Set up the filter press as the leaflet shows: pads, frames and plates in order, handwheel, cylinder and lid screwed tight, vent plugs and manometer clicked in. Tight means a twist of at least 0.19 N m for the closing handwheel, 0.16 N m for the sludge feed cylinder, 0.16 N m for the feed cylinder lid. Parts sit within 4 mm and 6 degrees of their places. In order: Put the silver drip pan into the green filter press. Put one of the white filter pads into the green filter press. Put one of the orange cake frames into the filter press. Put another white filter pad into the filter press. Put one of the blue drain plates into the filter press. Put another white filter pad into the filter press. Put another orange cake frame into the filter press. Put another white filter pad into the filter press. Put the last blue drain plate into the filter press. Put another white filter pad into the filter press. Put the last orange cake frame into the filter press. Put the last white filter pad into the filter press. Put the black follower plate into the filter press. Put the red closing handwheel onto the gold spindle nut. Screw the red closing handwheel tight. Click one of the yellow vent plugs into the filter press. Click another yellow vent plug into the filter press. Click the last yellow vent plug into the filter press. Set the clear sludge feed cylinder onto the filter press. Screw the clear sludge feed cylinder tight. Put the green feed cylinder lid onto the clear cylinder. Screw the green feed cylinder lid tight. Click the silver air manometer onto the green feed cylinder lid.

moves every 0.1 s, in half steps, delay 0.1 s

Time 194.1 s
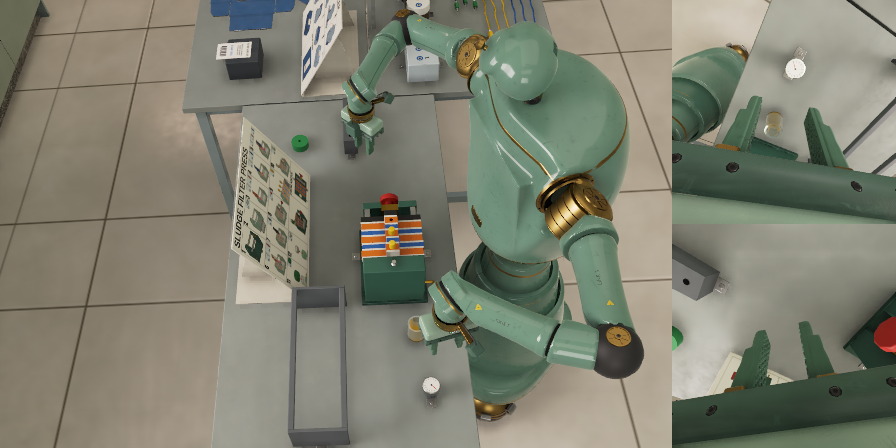C555 R491859573501600499572499431032e529805635 L534839408500600500404500472046e598776376

R473526626
R475526625
R475526625
R476524621
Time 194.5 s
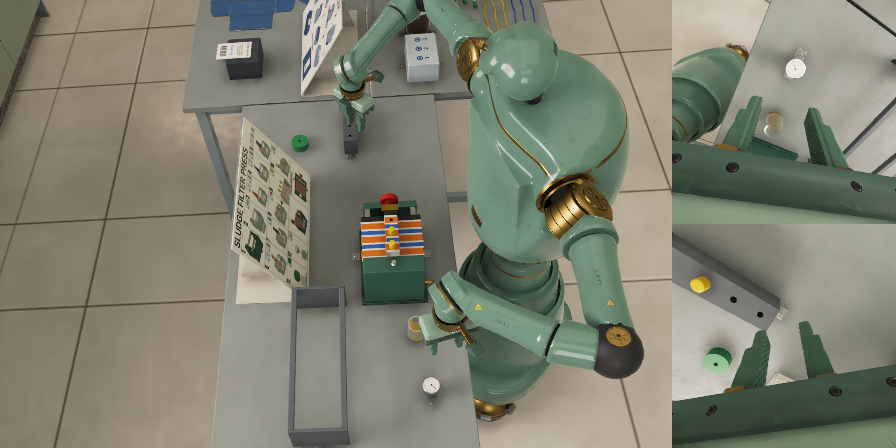C555 R485866603501600499572499430032e539787643 L534839408500600500404500472046e598776376

R477522610502498501500
R483518584
R491512556
R496504528
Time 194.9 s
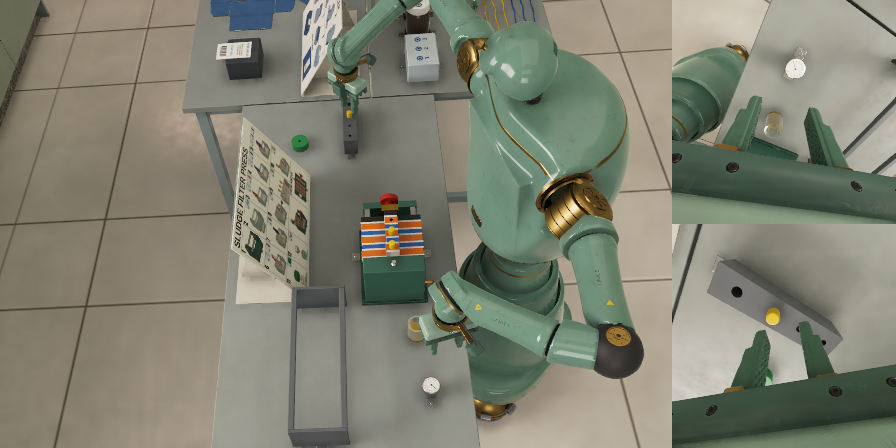C555 R481869619500600500572500431032e541781643 L534839408500600500404500472046e598776376

hold
hold
hold
R500518498
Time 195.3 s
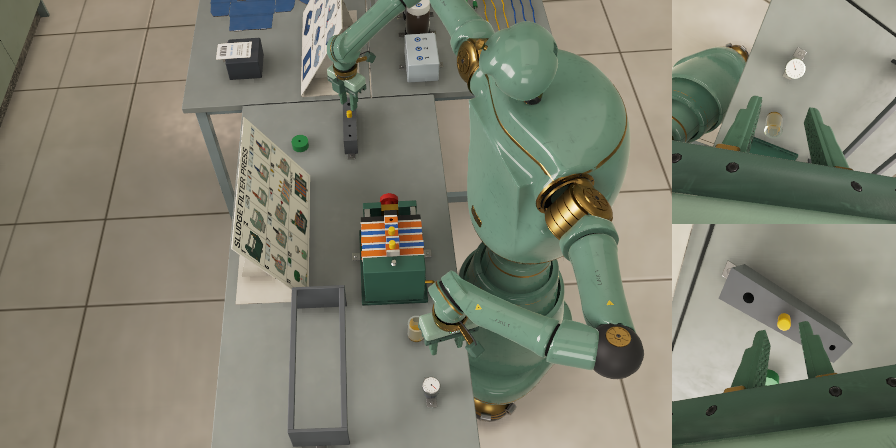C555 R481869619500600500572500431032e541780643 L534839408500600500404500472046e597776376

R500536498
R501542498
R502538500
R502526500500502500500
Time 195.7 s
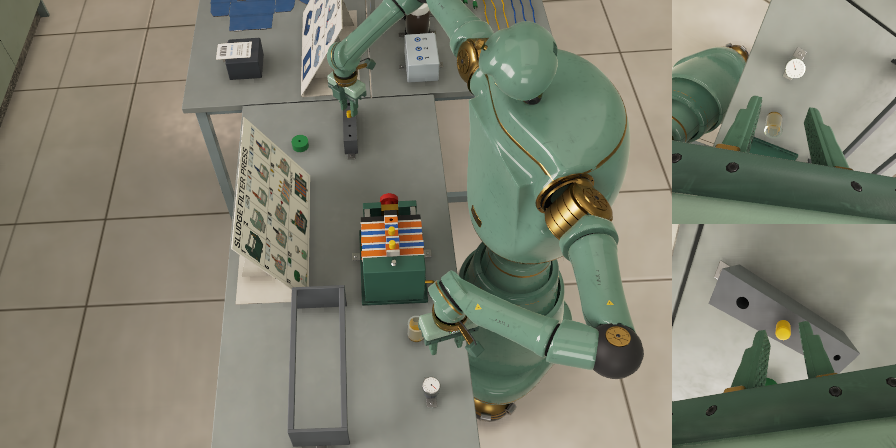C555 R481878619500600500572500431032e539786643 L534839408500600500404500472046e597776376

R500514500500502500468
R500506500500500500500
hold
hold
